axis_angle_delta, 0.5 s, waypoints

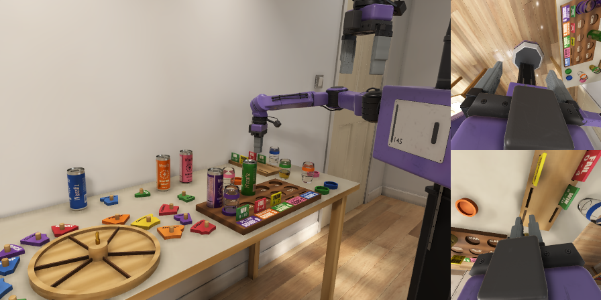R 369 -616 107, 0 1 -100, -61 -79 -1, 15. L 411 102 476, 0 0 -100, 0 -100 0, 94. Base. Camera 872 734 466, -24 -94 -25, -97 24 4

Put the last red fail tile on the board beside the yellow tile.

right position: -2.7 -14.5 -1.0; rotation: -0.02 0.01 -1.00 24.2
left position: 0.0 0.0 0.0
base: 0.0 0.0 0.0
